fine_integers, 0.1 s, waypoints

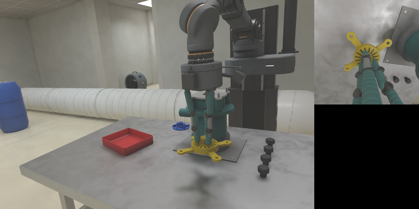R 705 0 876, -1 0 -100, -59 -81 1, 22. Camera 1204 192 1104, -81 -54 -23, -54 84 -9
70502,-2,87613,29851,-9655,-154,2228

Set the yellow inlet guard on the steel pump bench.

70480,-9,81573,29862,-9610,-117,1425
